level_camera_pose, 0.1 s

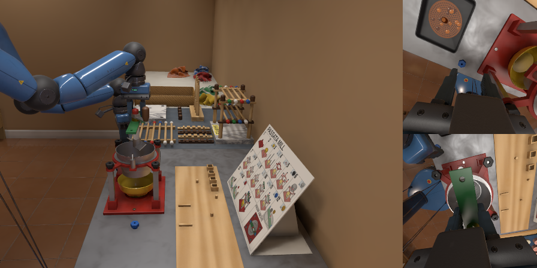R -213 376 1063, 0 100 0, 100 0 5, 31. L -298 530 1209, 5 100 -1, 35 -3 -93, 48. Base. Camera 683, 2 37 93, 100 -4 0
R447594516500600500600500505031 L425632552505600499535497407048 B500500500

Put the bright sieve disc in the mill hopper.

R445600517500600499600500509012 L421645554502600500537499407048
